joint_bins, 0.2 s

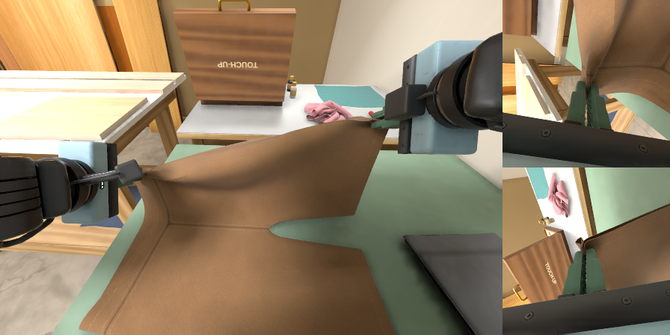R joints 154 59 -84 137 -113 98 -6, 494 -263 249, 80 -16 -58, -57 11 -81, 3. L joints 150 52 -108 134 -133 66 -6, 554 170 139, 80 -16 -57, -56 11 -82, 5. Torso joints 275. Base. Head -9 39. Camera 238 -13 386, 77 -12 -63, -15 -99 0

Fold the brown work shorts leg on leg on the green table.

128 128 128 128 128 128 128 0 128 128 128 128 128 128 128 4 128 128 128 128 128 128
